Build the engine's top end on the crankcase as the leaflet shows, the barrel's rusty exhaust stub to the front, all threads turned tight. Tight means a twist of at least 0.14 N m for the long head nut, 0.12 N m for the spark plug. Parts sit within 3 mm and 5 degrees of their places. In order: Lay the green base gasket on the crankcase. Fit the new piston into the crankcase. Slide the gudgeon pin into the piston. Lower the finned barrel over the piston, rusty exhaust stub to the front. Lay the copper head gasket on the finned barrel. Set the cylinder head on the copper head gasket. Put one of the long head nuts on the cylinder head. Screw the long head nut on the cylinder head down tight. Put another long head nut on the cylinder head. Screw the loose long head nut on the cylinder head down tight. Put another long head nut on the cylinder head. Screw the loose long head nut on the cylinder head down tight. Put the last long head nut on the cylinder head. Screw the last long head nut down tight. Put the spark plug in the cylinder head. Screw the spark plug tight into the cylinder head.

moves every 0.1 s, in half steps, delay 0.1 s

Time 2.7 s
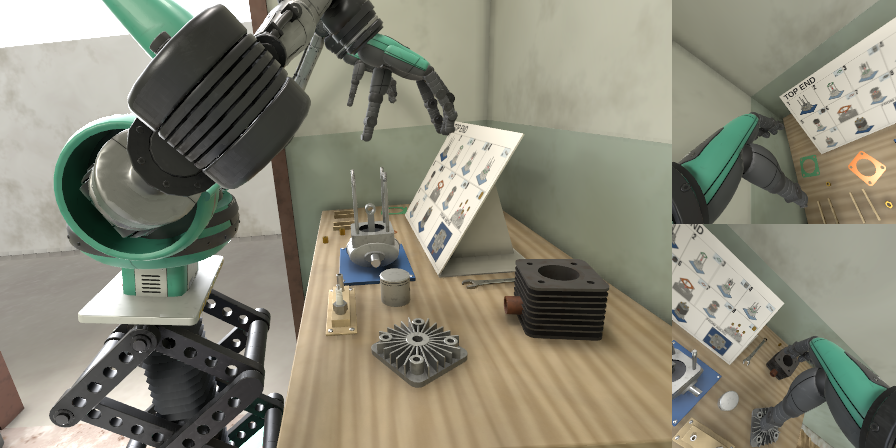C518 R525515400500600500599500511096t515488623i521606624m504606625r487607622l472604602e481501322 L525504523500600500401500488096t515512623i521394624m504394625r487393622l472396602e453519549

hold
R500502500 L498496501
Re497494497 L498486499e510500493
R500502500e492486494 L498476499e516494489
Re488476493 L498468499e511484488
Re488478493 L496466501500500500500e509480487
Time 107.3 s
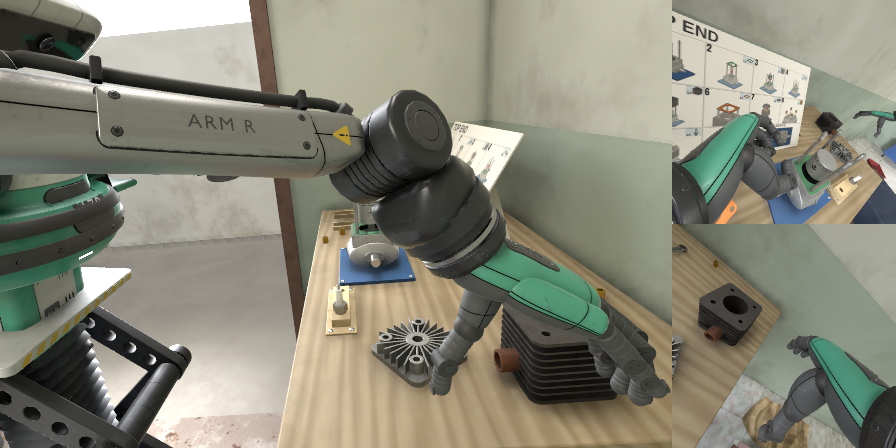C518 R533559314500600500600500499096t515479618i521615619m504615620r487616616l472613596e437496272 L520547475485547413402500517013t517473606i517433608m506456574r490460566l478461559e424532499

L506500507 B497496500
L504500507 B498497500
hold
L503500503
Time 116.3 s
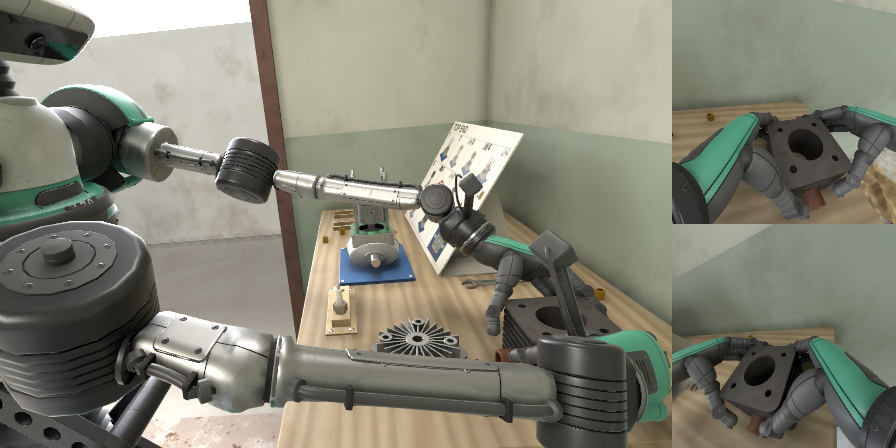C518 R562575343500557582600500500096t515482619i520612622m504600625r487599621l472605602e456531305 L563577359501574433400500499096t514522617i521387620m504400625r488401622l472395602e459528419

Rr500499500
Lt500495502
Rt500502501l500501500 Lt502499501m500504500l500501500
Rt500503501 L501498498501498502500i500501500
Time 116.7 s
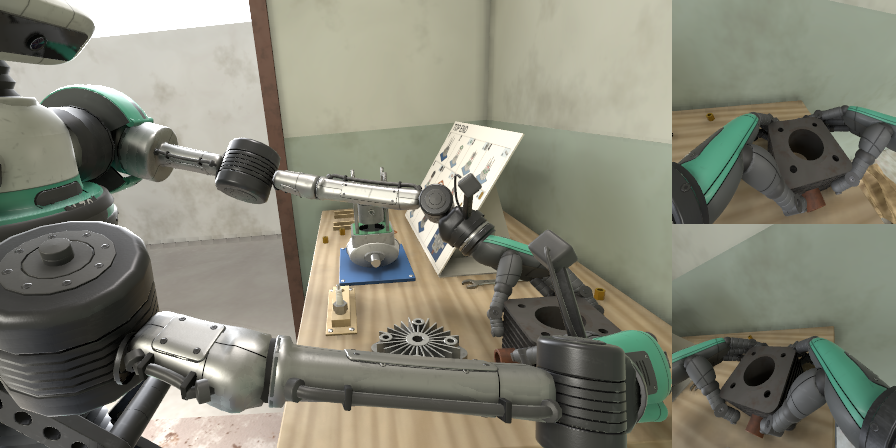C518 R562575343501557582600500499096t515486621i520608623m504599625r487598621l472604603e456531305 L563577359501574433400500500096t513516619i521390622m504399626r488398622l472397603e459529419

Rt500504501i501493502m500498500 Ll500501501
Rt500505501i501492502l500499501
Rt500506501i501493502m500497500r500498501l500499501
Rt500506502m500495501
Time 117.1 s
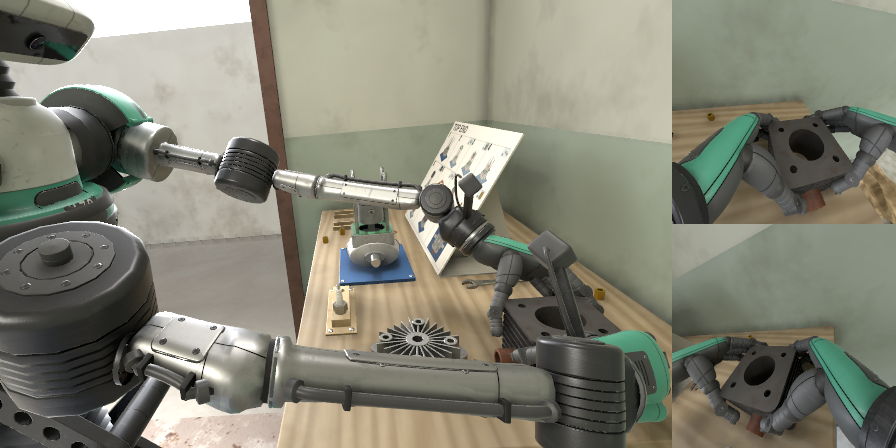C518 R562576343500557582600500500096t515488621i520605624m504600625r487598621l472602604e456531305 L563577359501574433400500499096t513518619i521391622m505400625r488398622l472399604e459528419

Rt499507502r500496501 Lt504499500m499503500l500499499
Rt499508502i500493503l500499501 Ll500497498
Ll500496498
Rt499510502i500491503m500494500 Ll500496497
Rt499511502i500488504l500501500 Ll500498499
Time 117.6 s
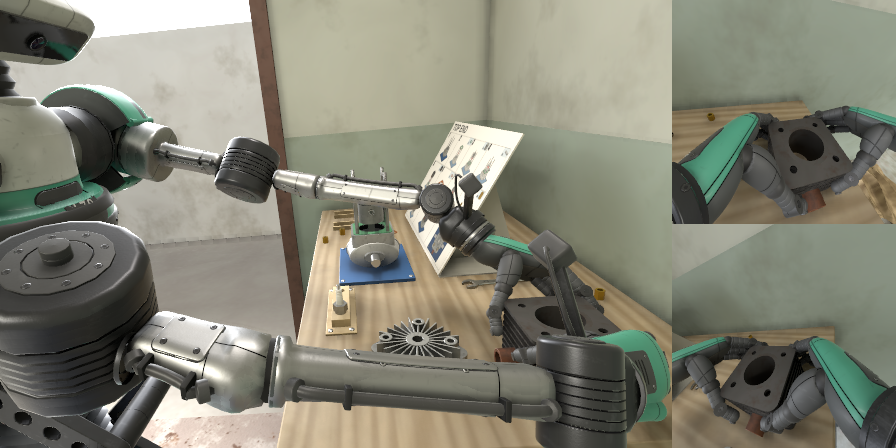C518 R562575343500557582600500500096t515488622i520608623m504600626r487598622l472600605e456531305 L563577359501574433400500499096t514518619i521391622m504400625r488398622l472395602e459528419

Ll500501501
Rt499513502i501486504m500493500 Ll500501501
Rt499514502i501485504r501496500l500498501 Ll500501500
Rt499516503i501484505
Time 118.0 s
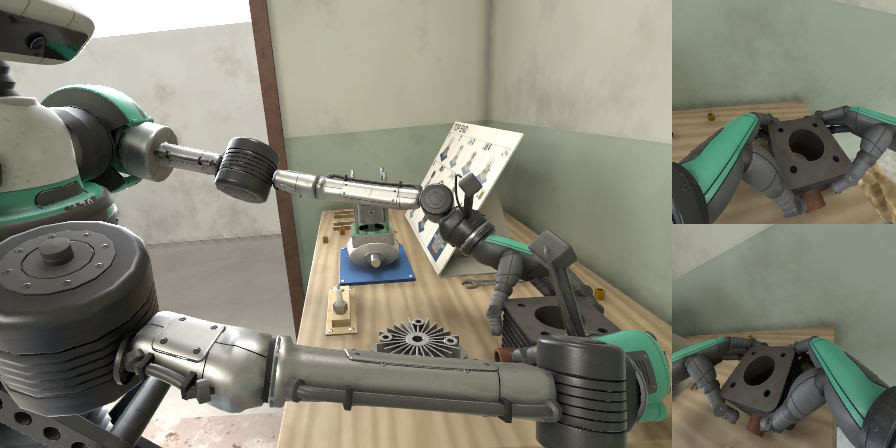C518 R562575343500557582600500500096t515488622i520608623m504599625r487597622l473599605e456531305 L563577359501574433400500499096t514518619i521391622m504400625r488398622l472397603e459528419

Ll500501501
Rt499518503i500483505m500493501r500497500 Ll499501501
R498500507t499520503 L499496496
R498496507 L499492496l499500500
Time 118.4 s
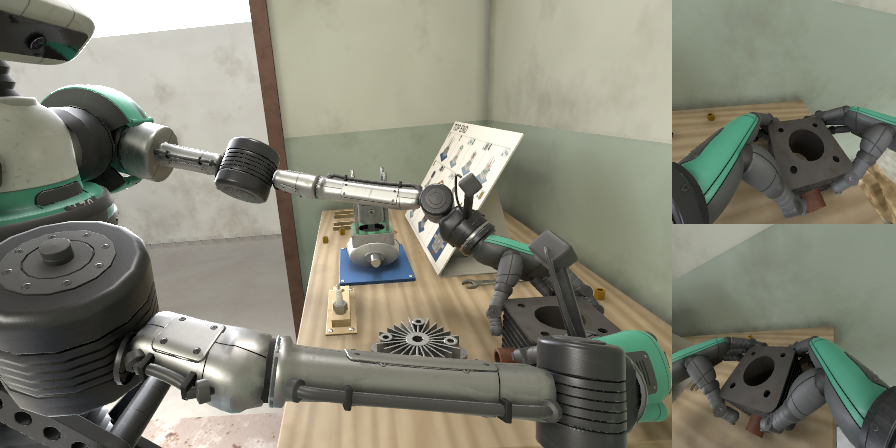C518 R562575343500557582600500499096t515488622i520607624m504599626r487597621l473597606e456531305 L563577359501574433400500499096t514518619i521391622m504400625r488398622l472399604e459528419

R498492507t499522503i500483505m500492500r500498501 L501488496
R498486507 L501482496
R498480507t500524503i501481505m500490500r501496501 L499476496t504499501l500499500
R498472507t502524503r501494501 L497476497
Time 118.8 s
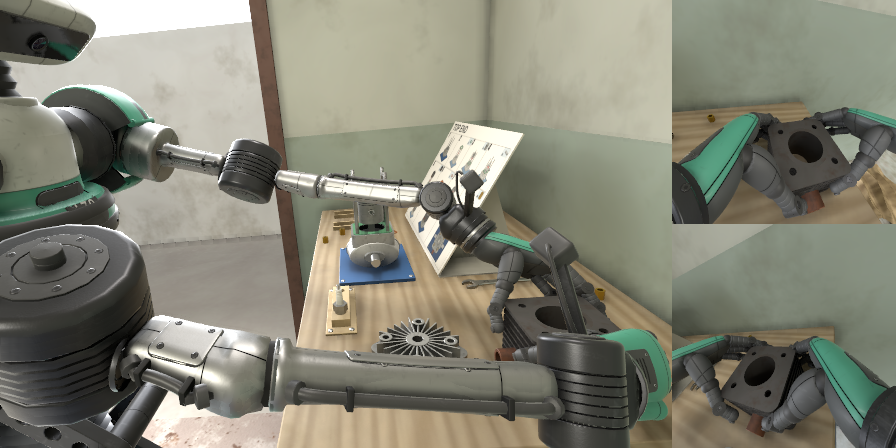C518 R562575343500557582600501500096t513489622i519607624m504599626r487598622l473597606e455531303 L563575358501574433400500499096t515518619i521391622m503400625r488398622l472400605e460529422

R498468507t502525503i502480505m501489500 L496478501t501497501i500501500r500501500e505486511
R499466504t503527503i501479505 L496476501t499496502i500502501m500503501l500499499e506484513
R499468502 L497480503t498493502m501502500l500496498
Rt504528502m501487499r501493501 Lt499493502i500502501m501502500l500495497
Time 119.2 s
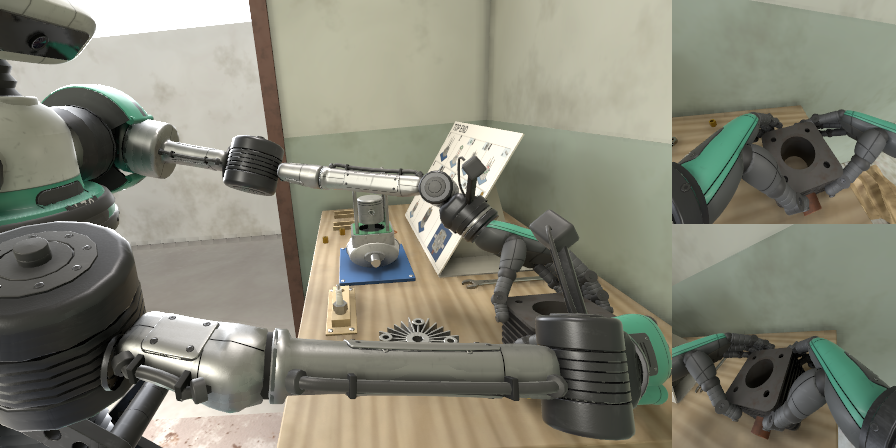C518 R562571344500558582600500500096t512489623i520604625m504600626r487599622l473597606e455530301 L563571359501574433400500499096t516515621i521393622m504401626r488399622l472398603e461527424

Rt505529502i500481504m500486500r501492501 Lt500492502i500503501m500504499r500501500
R497484497 Li500504501m500505500l500501500
Lt501493502i500504501m500507500r500501500l500502501
R498488499t506528502i500480505m501484500 Lt501491503i500504502m500511500r500502500l500502501
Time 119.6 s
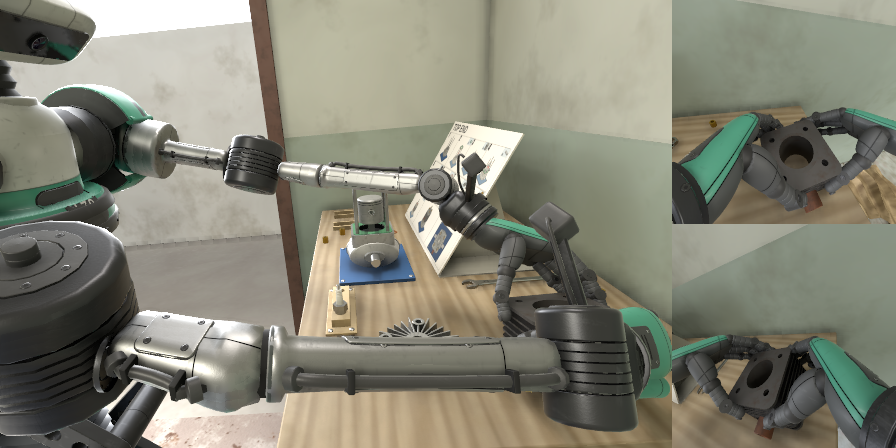C518 R562570344500558582600500500096t512491623i520605624m503601626r486600622l473597606e455529300 L563571358500574433400499499096t516512622i521397624m504401625r488400622l472399604e461527425

L496498501t500486504i500507503m500512500r500505500l500502501
Lt500484504r500505500l500502501
Rt507528502 Lt500482504i500506502m500512500r500503500l500502501
Lt500480504l499502501
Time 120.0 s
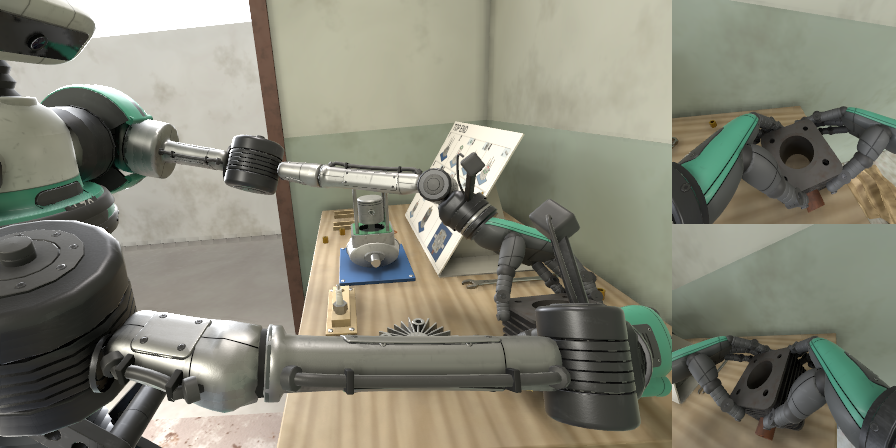C518 R562569343500557582600499500096t512491623i521605624m503601626r486600622l473597606e455529300 L563571358500574433400500499096t516513622i521398625m504402625r487402621l473404607e461527425

R498496501 L498500501t500479504i500507502r500503501
R495498497t508528502i498479505 L495500497t500478504i499508502m500513500r500504501
R490500495 L492502494t500477504i499509503
R486504494 L488502493
R484506494 L485504492t500475504i499512503m500514500r501503501
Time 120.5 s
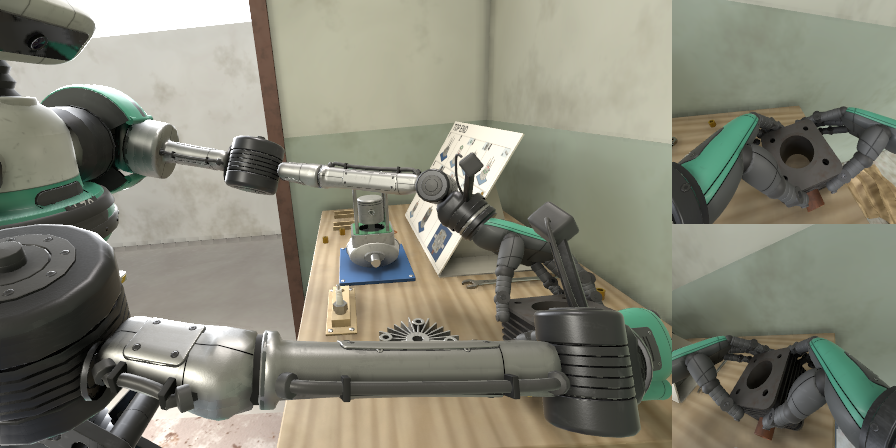C518 R561570342500557582600499500096t513490623i520606624m503601626r486599622l473597606e453530297 L562571357501574433400500499096t516513622i521396625m504401626r487401622l472405607e461528427

R483506493 L483506491t500474504i499514503
R483506493 L483506491
R484506494 L483508491t500472504i498514503m500516499
R486506496 L484510490
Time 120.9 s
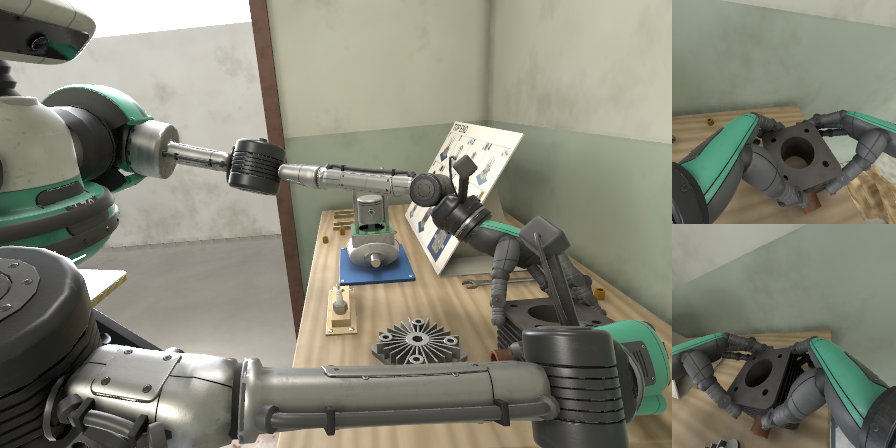C518 R559571340501557582600499500096t514490623i519606624m504600626r487598622l473597606e452531294 L560571356501574433400501499096t516513622i523397625m504401626r488401622l472405607e461529430

R491506497 L489510491t500470503i497515503
R494504500 L492510494t500468503i497516503
hold
L496510499t500467503i496517503m501517499r500505501
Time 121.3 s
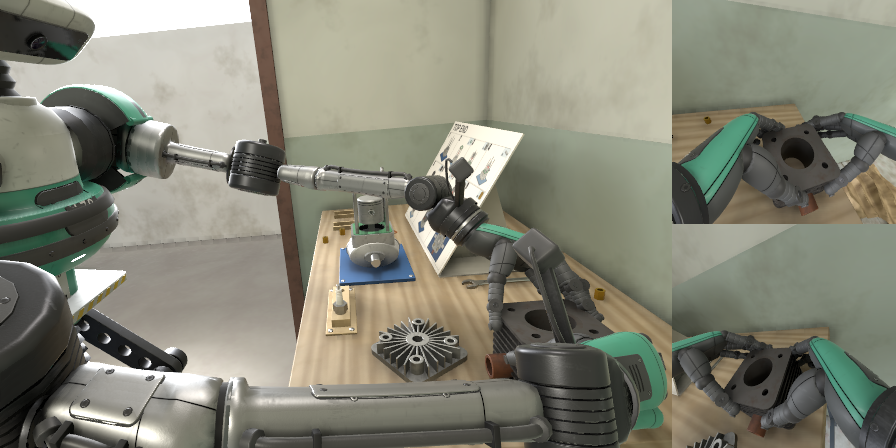C518 R557573339501557582600499500096t515490623i518606624m504600626r487597622l473597606e450532292 L559571354501574433400501499096t516512623i523397625m503401625r488401622l472405607e461529430

Lt500466503i496518503m501518499
Lt500464503i496519503
Rt505527502i502478505m499485500
hold
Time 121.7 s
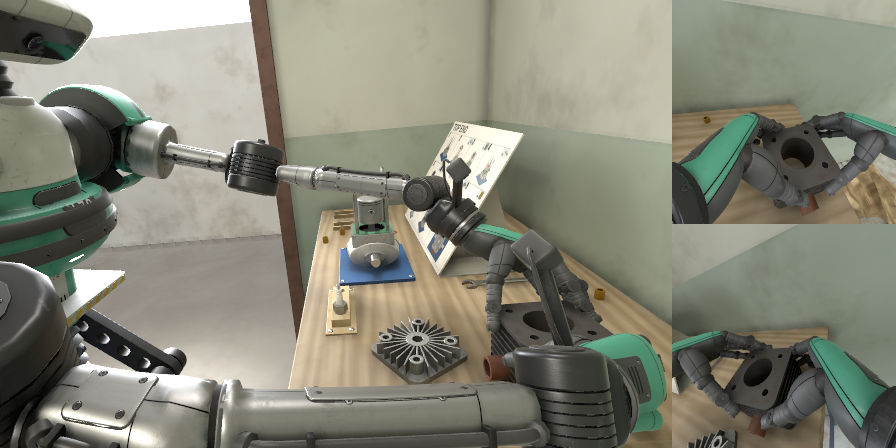C518 R557573338501557582600499500096t515490623i518605624m504600626r487597622l473597606e450532292 L558571354501574433400501499096t517513623i522398625m503402625r488401622l472405607e461529430

R502506512t502513503i501489503m499492500r500497500 Lt500481503i498509502m501509500r500502500
Rt500501500i499500500m501500500r500501500l500501500 Lt499500500i500499500m501500500r500499500
Rt501500500i500501499m500501500 Lt500501500m500499500
Rt502500500i501502499m501502500r500503500l500502499 Lt500501500i499498499m500499500r500498500l500498499
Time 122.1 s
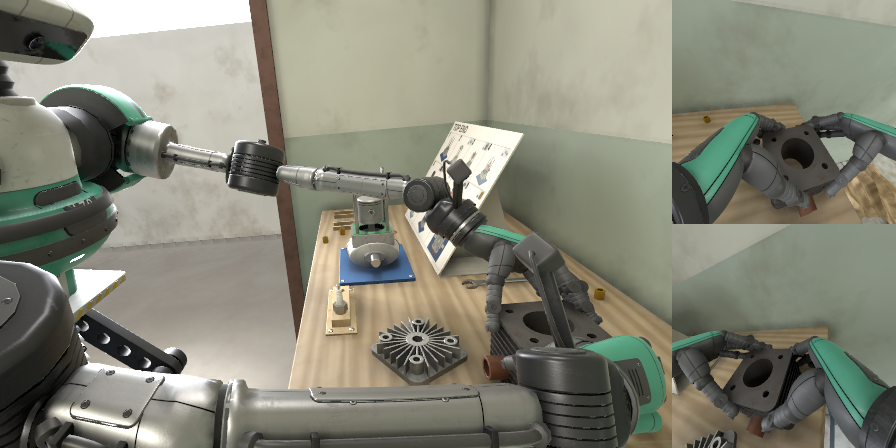C518 R557574339500557582600499500096t512487622i517606624m504601626r487597622l473598606e451532293 L558572354501574433400500499096t518516622i523397625m503400625r487400622l472405607e461530430

Rt503499500i501502499m500503500r500503500l500502499 Lt499500500i499497499m500498500r500498500l500497499
Rt503499500i501505498m500503500r500503500l500502499 Lt499500500i499497499m500497500r500497500l500496498
Rt503493497i503505496m500509496r500512497l500506497 Lt498504498i499491495m500490498r500491498l500490495
Rt501489494i504515490r500516494l500511493 Lt497508494i499484489m500485494r500488495l500483489
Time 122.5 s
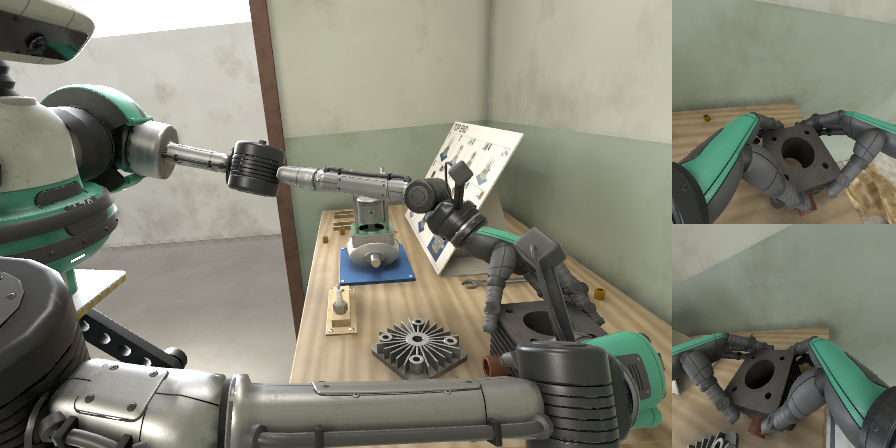C518 R557573340500557582600500500096t514485622i517609623m504604626r487601622l472600605e451532293 L558572354501574433400500499096t518518621i522393624m503398625r487397622l472402606e461530430

Rt501490493i503512491m500511494r500512495 Lt496508494i498484488r500489495
Rt500497497i502505497r500507496l500506495 Lt497505494i499492493m501494496r500493496
Rt502501501i501497503l499505496 Lt497504497i500501501m501498499r500496498
Rt502501502 Lt497503498i500506505
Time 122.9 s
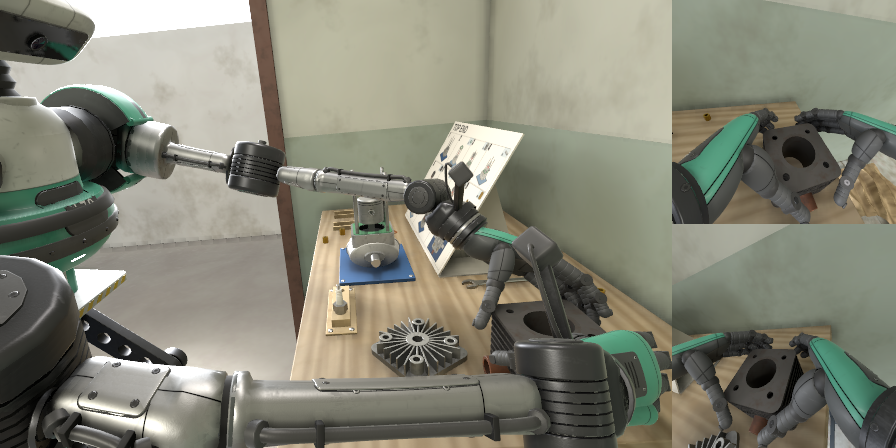C518 R557573340500557582600500500096t515475616i521620615m504616620r487616616l472610598e451532293 L558573355501574433400499499096t514528614i521378614m504384619r487384617l472388597e461530430

Rt501500500i500497502 Lt499503498
Rt499501500 Lt503498502
Lt503495504
Lt503494504
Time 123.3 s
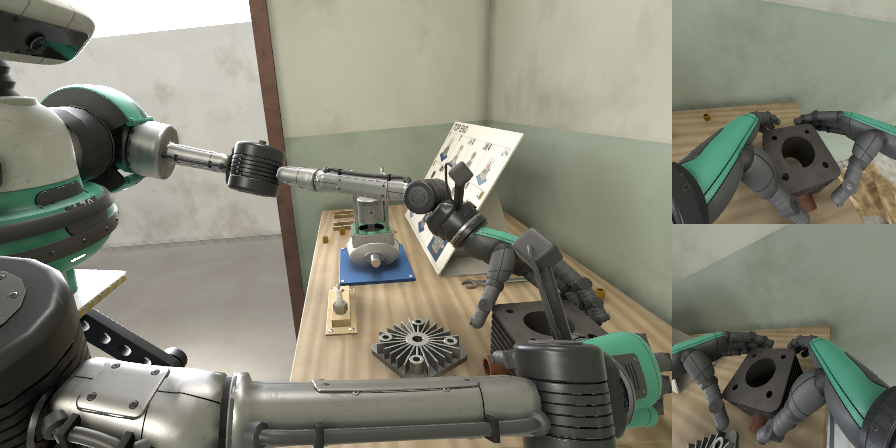C518 R557574340500557582600500500096t516477617i521616618m504616619r487617616l472614595e451532293 L558573354501574433400500499096t514528614i521384618m504383619r487383616l472388596e461530430

Lt502497502
Lt500498501
hold
hold
Lt499499500
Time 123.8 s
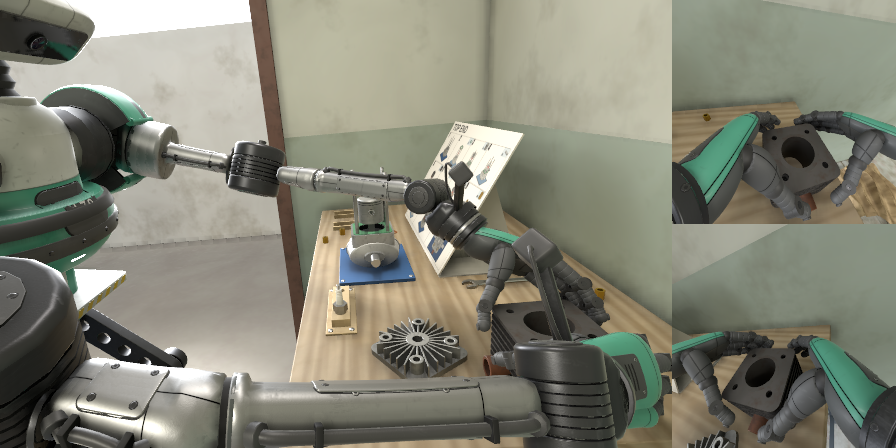C518 R557574340500557582600500500096t515477618i521616618m504616619r487617616l472614595e451532293 L558573354501574433400500499096t515522618i521384618m504383619r487383616l472387596e461530430

hold
R498498501
hold
R498498501
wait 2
R498502499 L497504511483500499500
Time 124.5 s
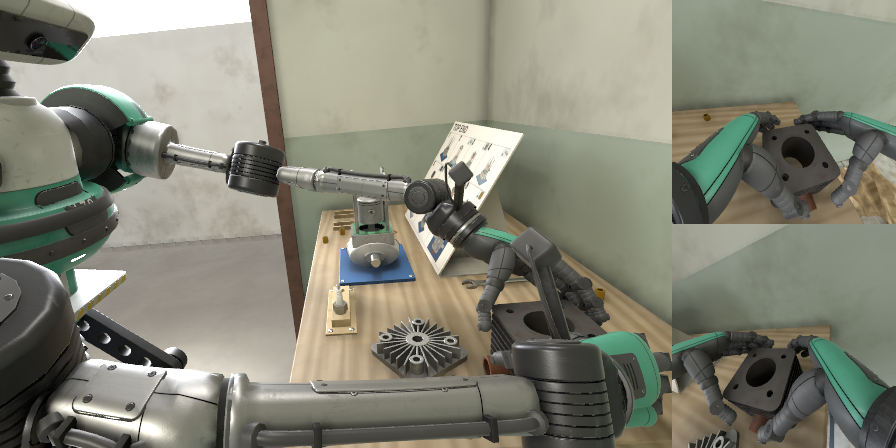C518 R557574340500557582600500500096t515477618i521616618m504616619r487617616l472614595e450532292 L558573354501574433400500499096t515522618i521384618m504383619r487383616l472387596e461530430

R494504495 L496508522468500499500
R496512499 L498516528468498499500
R499514504 L499516517475500499500
R499512504 L499522504485500500500
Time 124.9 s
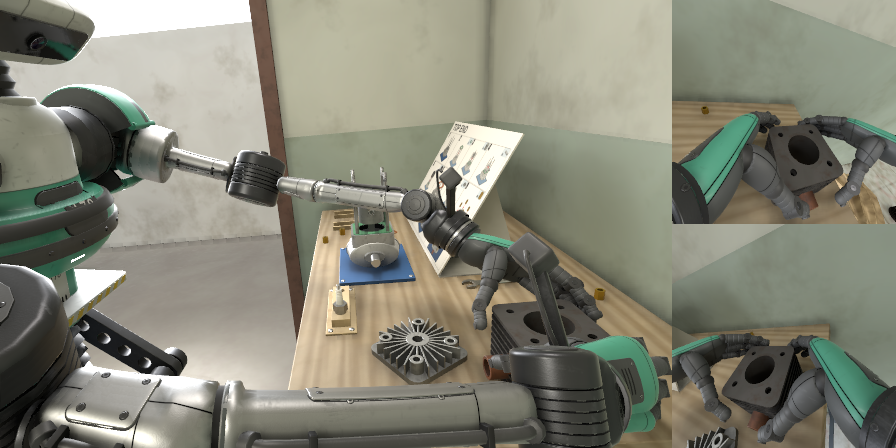C518 R556575340500558582600500500096t515477618i521616618m504616619r487617616l472614595e450533293 L558574358501561421400500498096t515522617i521384618m504383619r487383616l472387596e458538435

L499522496
L498514494
hold
L500500500
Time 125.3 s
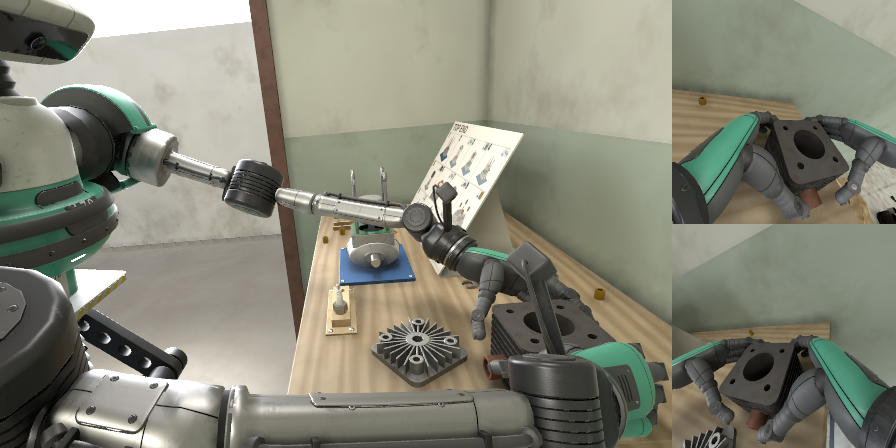C518 R556576340500557582600500500096t515477618i521616618m504616619r487617616l472614595e450534293 L557578357501557418400500499096t515522617i521384618m504383619r487383616l472387596e457539433

hold
Rt500503501i500497502m500498502r501497502l500498502 Lt500498501i500504502m500503502r500504502l500509506
Rt500505502i500495503m500495503r501495503l500496504 Lt500495503i500506503m500505503r500506503l500511507
Rt500505502i500495503m500495503r500495503 Li500505503m500505503
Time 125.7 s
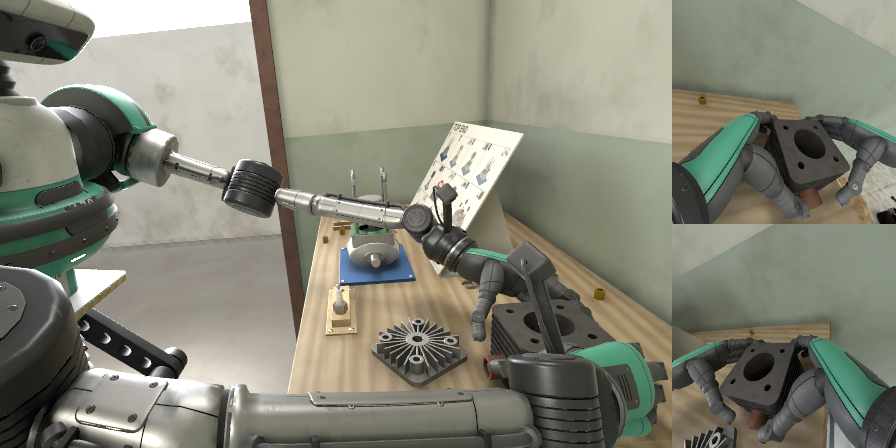C518 R556576340500557582600500500096t515478618i521615619m504616620r487616616l471613596e450534293 L557578357501557418400500498096t515522618i521385619m504384620r487384616l472390598e457539433

Ri500495503m500495503r500495503l500496503 Li500504503m500505503r500504503l499504502
Ri500495503m500495503r500496503l500496503 Lt500496502i500504502m500505502r500504502l499505502
Rt500501501i500499500m500495502r500495502l500495504 Lt500496502i500506503m500505502r500505502l500506503
Rt500503502i500500499m500494501r500494501l501494504 Lt500496502i500501500m500505501r500505501l500506502
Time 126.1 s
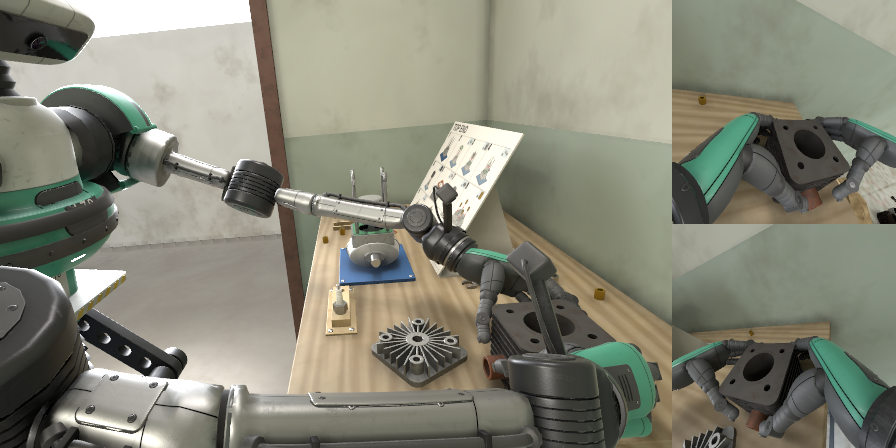C518 R557576340500557582600500500096t515483620i521611622m504608624r488609621l471607600e450534293 L558578357501558418400500498096t515515621i521391623m504392624r487391620l473406608e457539433

Rt500503502m500495500r500494501 Lt500501499m500504501l500505501
Rt500504502m500495500r500494500 Lm500504500r500506501l500505501
Rt500504502i500502500m500499501r500494500l500498501 Lm500506501r500506500l500506500
Rt500502501i500502499m500499501r500499500l500499500 Lm500506500r500506500l500505500
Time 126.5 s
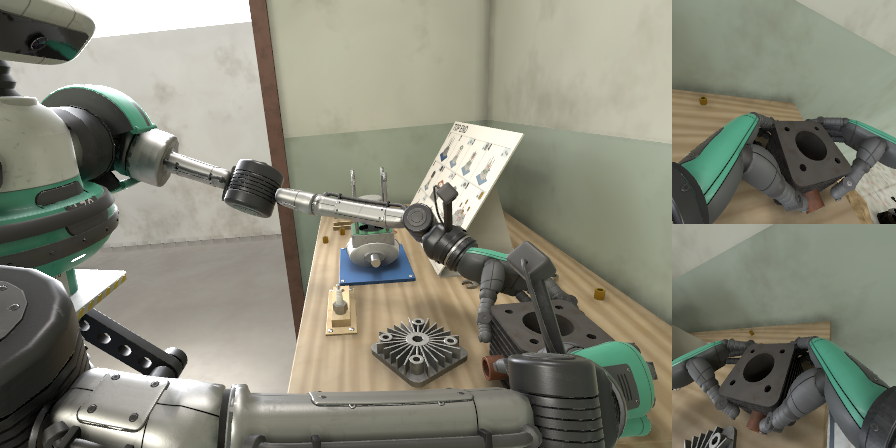C518 R556577340500557582600500500096t515486622i521611621m504603625r488601621l472602604e450534293 L558578357501557418400500498096t515516621i521392623m504397625r488398622l473413609e457539433

Rt500515504i500494502m500495501r500502500 Lt500501500m500505500r500505500l500504500
Rt501531505i499486504m500490501 Lm500505500r500506500l500505500
Rt502542503i499481504m500486500r500498501 Lt500495502i501505502m500502500r500501500l499492499
Rm500484500r500495501 Lt500479504i500513504m500506500l499483497
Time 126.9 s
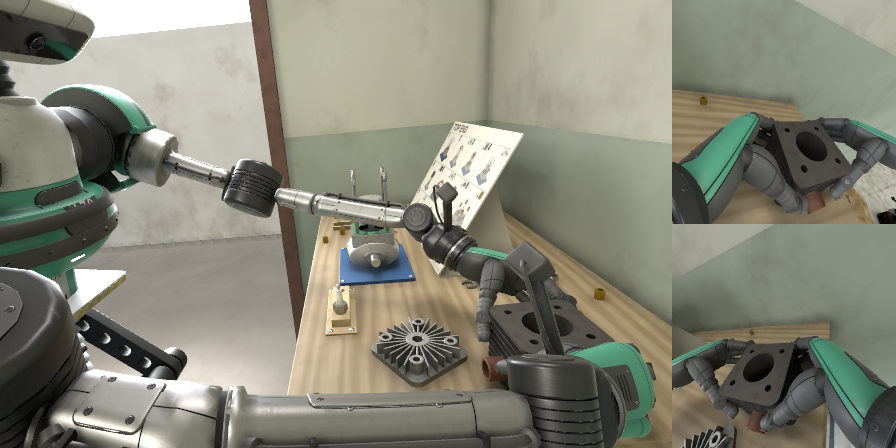C518 R556576340500557582600500500096t515490624i521607622m504604625r488603621l472601604e450534293 L558578358502557418400500498096t515517620i520392623m504402625r488404621l473419609e457539433

Ri500485503m500482500r500493501 Lt501465504i500520505m500510500
Lt501463503i500522505m500513500r500503501
Rr500495501 Lm500515500r500506501
Rr500496501 Lr500507501
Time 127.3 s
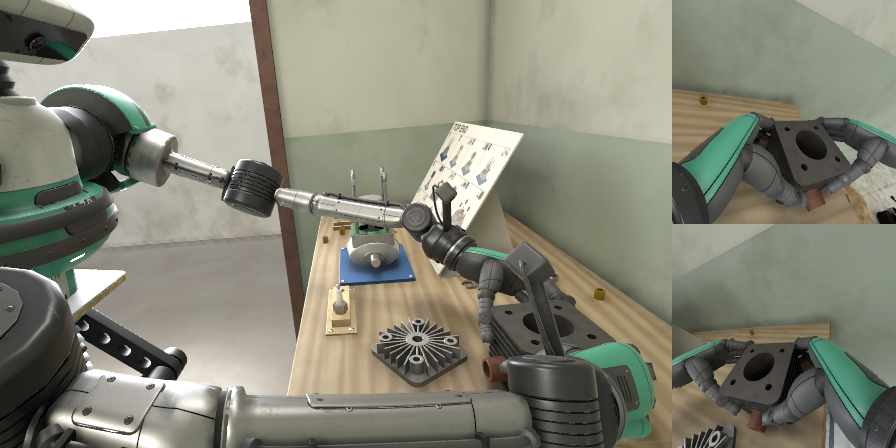C518 R556576340500558582600500501096t515493624i521605622m504604625r487602621l472601604e450534293 L557578358501557418400500498096t515512623i520394624m504401625r487403622l472403606e457539433

Li500523505
hold
Rr500494501
R501494504 L499498496
R501490504 L499494496
R501486504 L501488496
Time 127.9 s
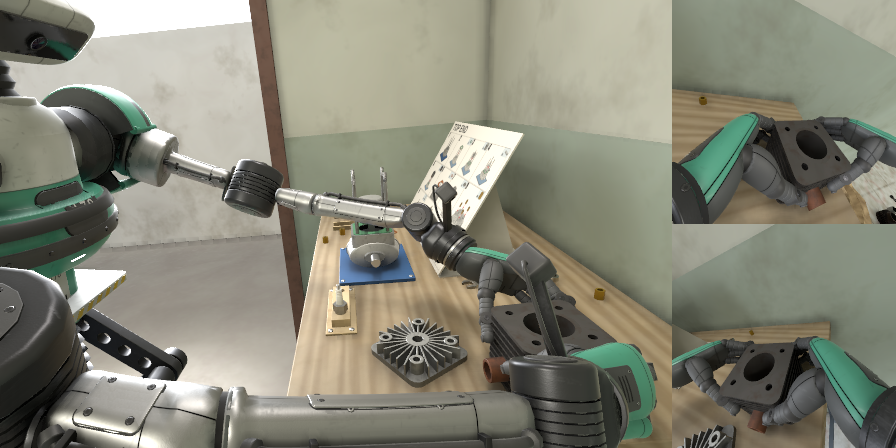C518 R556576340499558582600500501096t513493624i520605622m504604625r487602621l472601604e450534292 L557578357501557418400499499096t515512623i520394624m504401625r487404622l472403606e457540434

R501480504t504534502r501495501 L501482498t500466502
R501472504 L499476498
R499466502t507533502r501494501 L499470496
R499462502 L497464497
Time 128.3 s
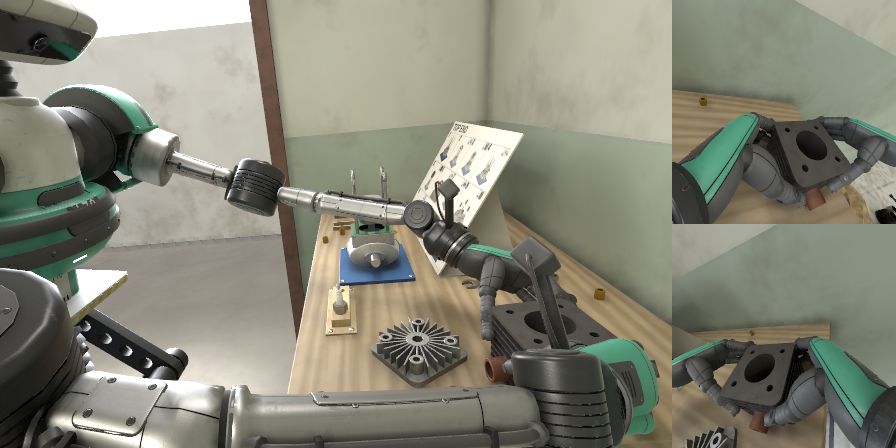C518 R557574340499558582600500501096t511494624i520605622m504605625r487603621l472601604e450533291 L558576358500558418400499499096t512512622i519396625m504402625r487404622l472403606e458539435

R497464503 L497466497t504466502i501521504r501504500
Rt508533502m500482501r500493501 L497474497
R499478502
hold
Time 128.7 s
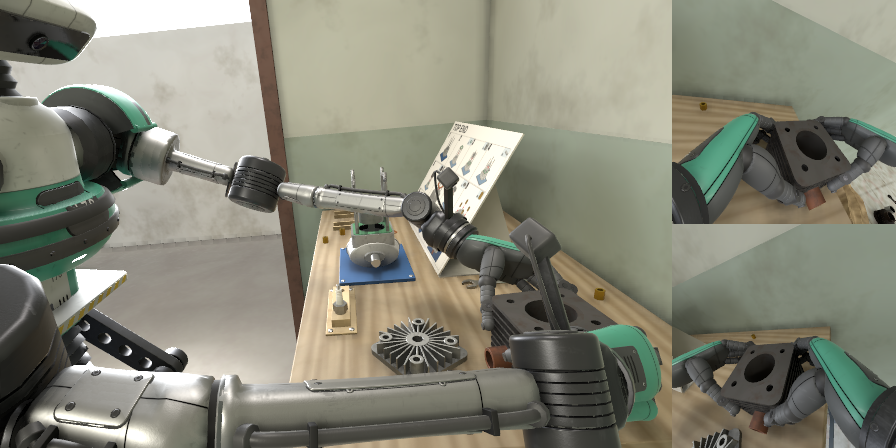C518 R556572340499558582600500501096t512494624i520605622m504605625r487603621l472601604e449531290 L557573357500558418400499499096t512511623i519398625m504401626r487404622l472403606e458538436

Rt509533502m500482500r501494501 Lt505467502i501518504m500516499
hold
hold
R499468504 L498472499e507484508
R497452505 L498456499e507478517
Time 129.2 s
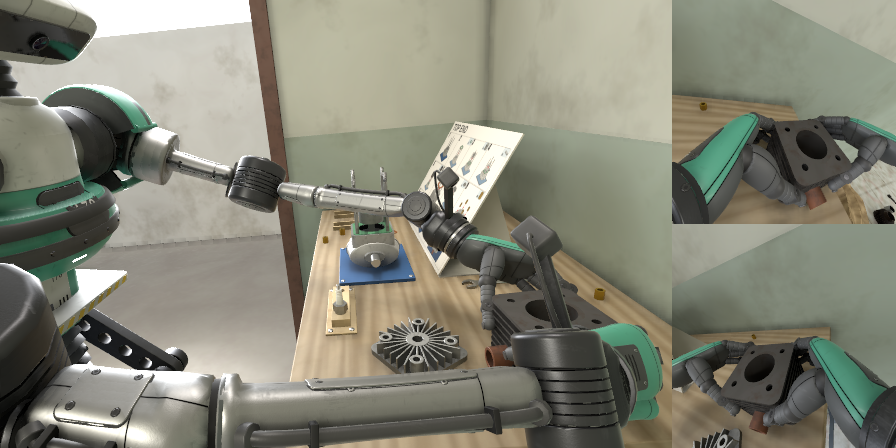C518 R556571339499558582600500501096t513494624i520605622m503604625r486602621l472601604e449531290 L557573357500557418400499499096t513511623i519395624m504401626r487404622l472403606e458538437

R495434510e498466480 L495438504t505468502i501521504r500503501e508476527
R491428519t510533502e498462478 L491432513e506476536
R488418529e494458475 L488422522r500504501
R482412539e494454475 L484416532501500498500i502518504r500506500
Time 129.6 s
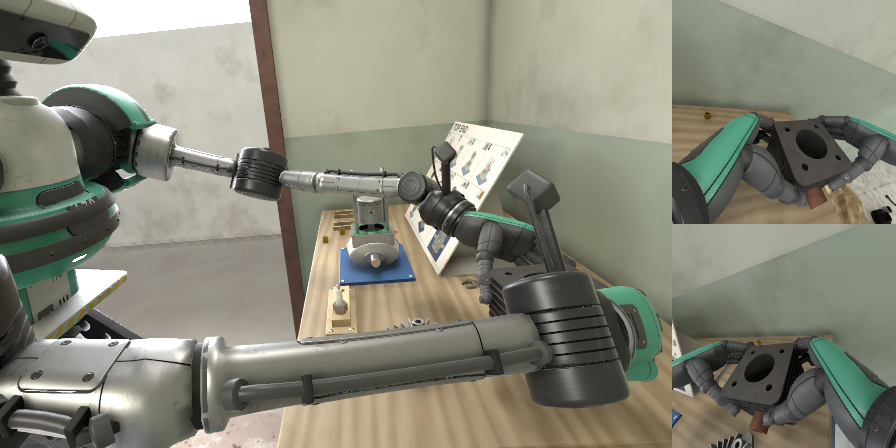C518 R556561341499558582600500501096t513494624i520605622m503604625r486602621l472601604e449526287 L557563360500557418400499499096t514511623i519398625m504401626r487404622l472403606e459534442

R480406544502504499500e495450476 L482410537
R480402546e495446483 L480404539499502498500
R478400544e496444487 L478404538i502520504m500516500r500502500
R478400544501504498500e497444490 L478404538r500501500
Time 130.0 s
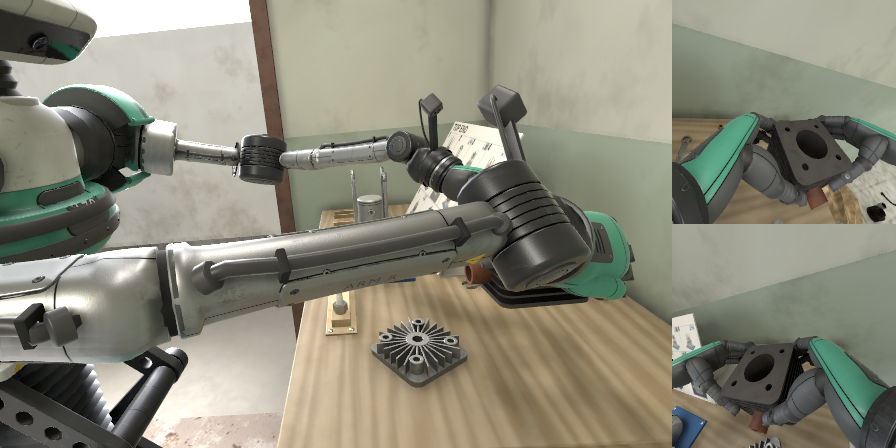C518 R552546349500557582600501500096t514493624i520605622m503604625r486602621l472601604e448518282 L554547368499558418400498500096t514511623i519396625m504401626r487405622l472403606e459528453

R478402544e498444494 L478406538501500496500
R478400546502504499500e500444500 L479404540501502496500
R476406551e502446506 L476410545501502498500
R472410559502504499500e500444508 L474414552
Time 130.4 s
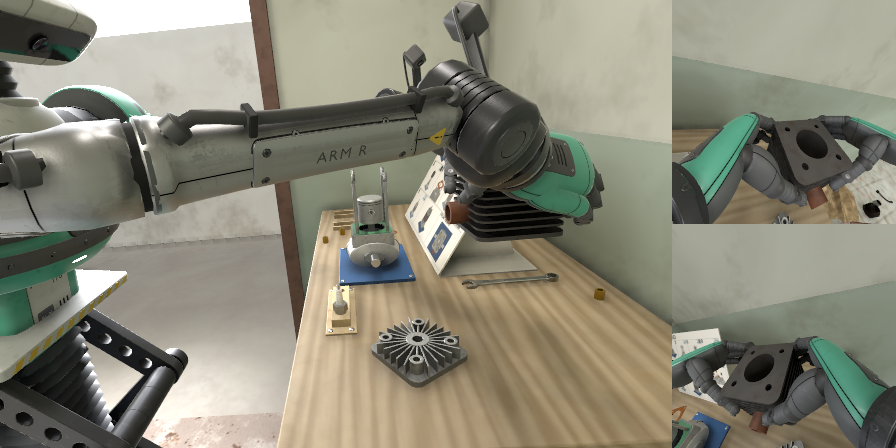C518 R548527359501557582600500498096t514493624i520605622m503604625r486602621l472601604e447505281 L550529378498558419400499502096t515511623i519397625m504401626r487404622l472403606e457521464

R466424569e502442514 L468430562501500498500
R463440578e504444520 L462444570501502498500
R459456585t507532502r501495501e505446524 L460460577
R457470588502504499500e507448529 L460476581
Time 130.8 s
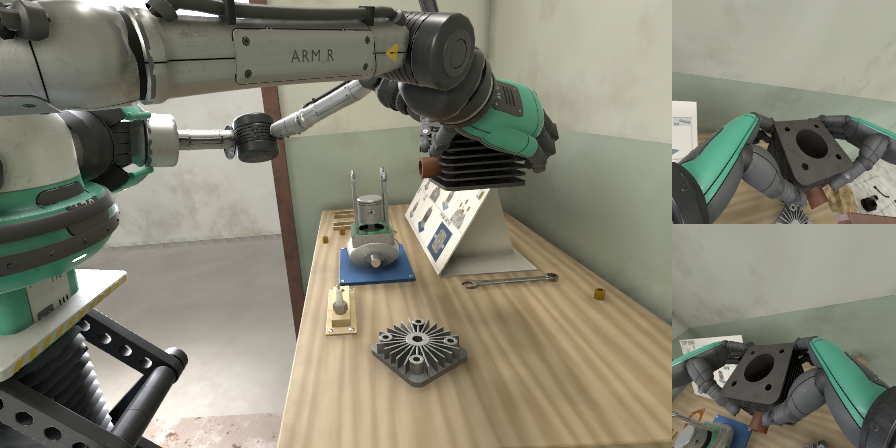C518 R542518374502557582600500497096t514493624i520605622m503604625r486602621l472601604e448495284 L544519392497558419400498503096t515511623i519397625m504401626r487404622l472403606e451518475

R457482588e505450532 L460486581
R457484588e508448541 L460488581501502498500t504469502i501518504m499516499r500502501
R455484588e506442548 L460488581
R455484588502502499500 L458490582t504470502r501504501
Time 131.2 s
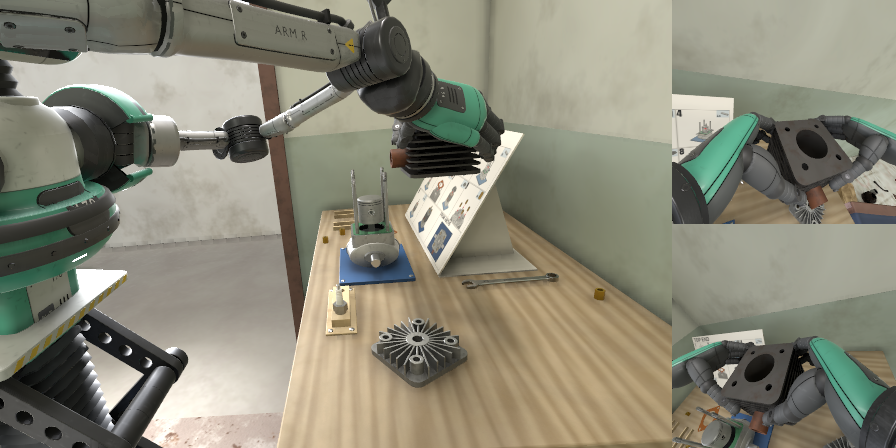C518 R535518389503556583600501496096t514493624i520605622m503604625r486602621l472601604e449488289 L537519407496559419400498504096t514511623i519396625m504401626r487404622l472403606e444519484

R455484588 L458490582i502520504r501505500
R455484588 L460490581501502498500
R455484588502502499500 L460490581
R455486588e515490556 L459490579m500516500r500502500
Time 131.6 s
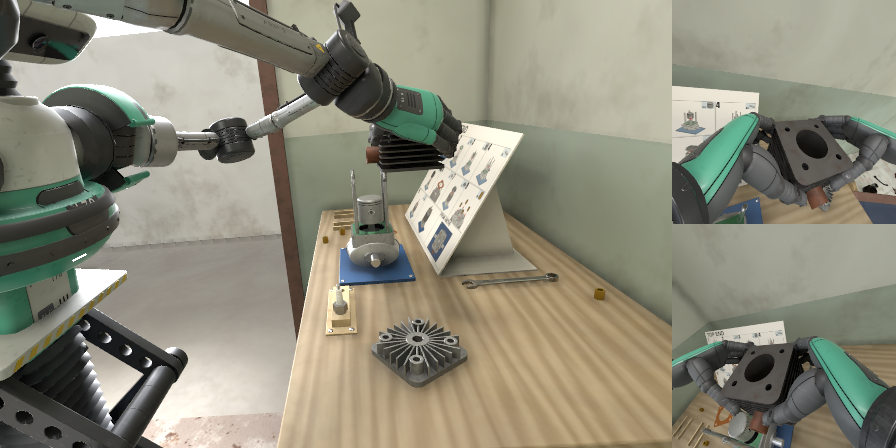C518 R526518409504556583600501495096t514493624i520605622m502604625r486602621l472601604e451480302 L528520427495559419400498505096t515511623i519398625m503401626r487405622l472403606e431520495

R455486587502502499500e514496554 L461492579501500498500
R456486584e513496557 L462490576
R460484577502502499500e512500553 L464490569
R464484569t507531502i500485504r501494502e509498550 L468490560501500498500
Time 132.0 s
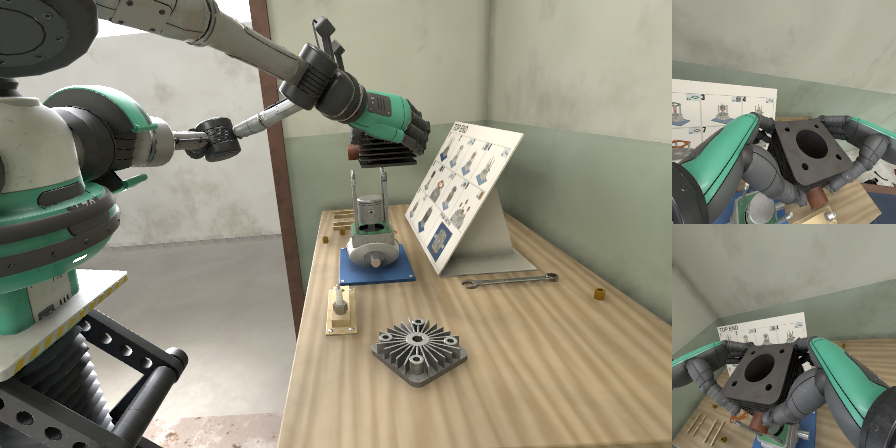C518 R519519426505556583600501494096t514494624i520605622m502604625r486602621l472601604e454480312 L521520444495559419400498505096t514511623i519398625m504401626r487405622l472403606e420518502

R469486557502502499500e505496544 L473492548
R473484548r501492502e503496539 L478490538t503470502
R475488537e502500529 L481492529501500498500
R481486529e501498523 L487488519
